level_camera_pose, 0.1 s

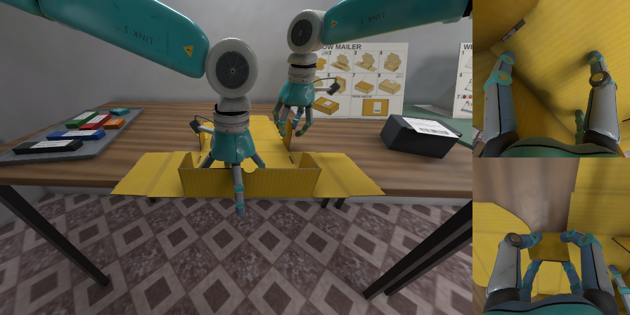R 148 189 423, 1 100 7, -69 6 -72, 42, tips 0 -27 123, 27 0 123, 0 28 123, -28 0 123. L -8 237 258, 0 100 0, -20 0 98, 126, tips 0 73 123, 73 0 123, 0 -72 123, -73 0 123. Base. Head 2 34. Camera 1030, 0 56 83, 100 0 0
R537547356501600507431506428042t500500500i500500500m500500500r500500500 L498559315500600500480500598126t500500500i500500500m500500500r500500500 B500500500 E500500

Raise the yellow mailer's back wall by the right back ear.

R537547356501600507431506428032t500505500i494500500m500495500r505500500 L498562314500600497482503598126t500496501i493500502m500499500r506500502
